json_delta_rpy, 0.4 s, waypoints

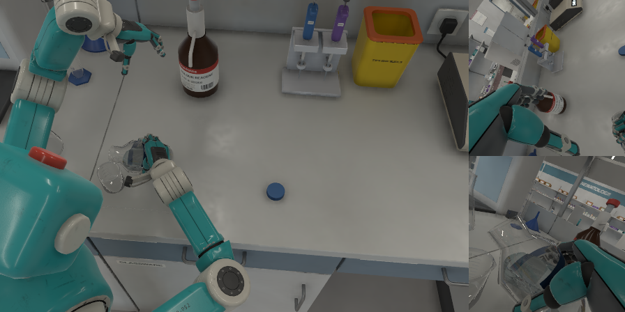R 305 190 984, -17 61 -77, 57 70 43, 63, tips 10 -12 80, 14 66 83, 2 63 83, -8 62 80, -19 62 71. L 362 205 1212, 0 0 -100, -100 0 0, 63, tips 10 8 81, 14 -69 82, 3 -70 83, -8 -70 80, -19 -69 68. Camera 122 -313 1720, 38 42 -83, 76 -65 2

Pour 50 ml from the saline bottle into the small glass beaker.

{"right": {"position": {"x": -0.1, "y": -0.6, "z": 1.1}, "grip": 0.82, "thumb": {"thumb_x": -4.3, "thumb_y": 20.5, "thumb_z": 3.0}, "index": {"index_x": 0.1, "index_y": -9.6, "index_z": 1.8}, "middle": {"middle_x": 1.0, "middle_y": -11.0, "middle_z": 0.0}, "ring": {"ring_x": 1.0, "ring_y": -7.0, "ring_z": 0.0}, "little": {"little_x": 0.2, "little_y": -0.9, "little_z": 0.6}}, "left": {"position": {"x": 0.0, "y": 0.1, "z": 0.0}, "rotation": {"roll": 0.0, "pitch": -0.1, "yaw": 0.0}}}
